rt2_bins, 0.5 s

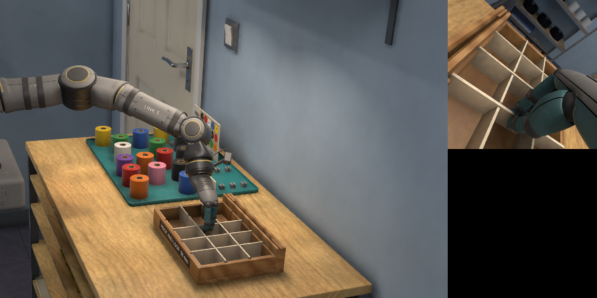R 541 -349 45, 3 -2 -100, -18 -98 1, 0, tips 12 31 105, 17 41 105, 3 45 105. Base. Camera -74 -1741 803, 39 85 -35, 92 -39 7

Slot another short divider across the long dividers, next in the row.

0 128 128 128 128 128 128 206 128 121 128 128 140 129 128 135 128 128 128 128
